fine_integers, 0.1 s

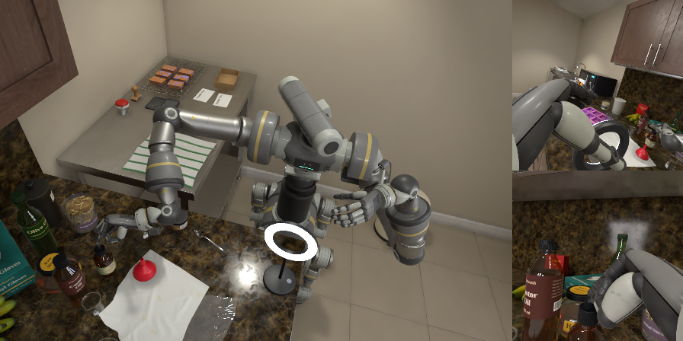R 716 -521 143, 70 -42 -57, -2 -82 58, 0, tips 18 37 67, 15 40 104, 5 36 63, -8 34 55, -19 32 50. L 535 86 333, 7 -92 -39, -94 7 -34, 81, tips 13 10 103, 18 -89 104, 3 -89 105, -11 -90 102, -24 -88 86. Camera 1154 -46 969, -72 -11 -68, -23 97 10
71587,-52071,14262,23545,2820,9787,0,1811,3740,6722,1451,3973,10446,506,3638,6283,-814,3382,5530,-1864,3246,5000,53529,8627,33287,13175,-17908,12457,8060,1260,1028,10332,1775,-8898,10427,334,-8947,10526,-1057,-9014,10208,-2360,-8787,8574

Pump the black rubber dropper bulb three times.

71580,-52079,13812,23542,2793,9799,0,1797,3777,6746,1399,4074,10454,499,3622,6356,-812,3382,5520,-1869,3234,5073,53526,8632,33289,13174,-17912,12457,8060,1260,1028,10332,1776,-8898,10428,334,-8947,10526,-1057,-9014,10208,-2360,-8787,8574
